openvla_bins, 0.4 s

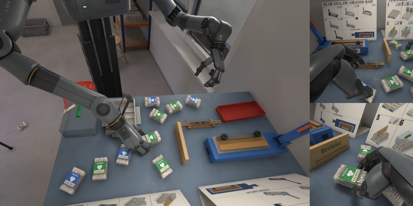R -40 153 619, 41 37 83, 43 72 -54, 43, tips 17 17 124, 26 76 125, 6 76 125, -13 40 61. L 220 -113 692, -55 68 48, -44 -73 53, 61, tips 17 -8 124, 27 -85 125, 6 -86 125, -13 -40 67. Camera 617, 8 -62 -78

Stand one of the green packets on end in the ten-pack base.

122 107 103 113 112 124 76 128 128 128 128 128 128 128 128 128 128 129 125 80 166 137 130 127 125 161 128 128 128 128 128 128 128 128 128 128 128 128
